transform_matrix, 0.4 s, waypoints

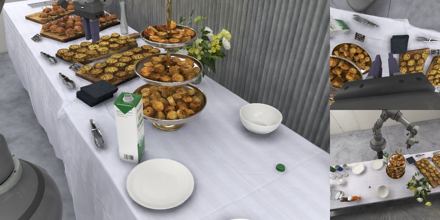R 602 -27 313, -1 0 -100, 40 92 -1, 22. Camera -357 -519 703, 81 20 -55, 23 -97 0
matrix: -0.918 0.397 -0.006 0.602 0.397 0.918 -0.003 -0.027 0.005 -0.005 -1.000 0.313; gripper: 0.022

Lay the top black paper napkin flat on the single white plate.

matrix: -0.865 0.501 0.002 0.708 0.501 0.865 0.001 0.034 -0.002 0.002 -1.000 0.283
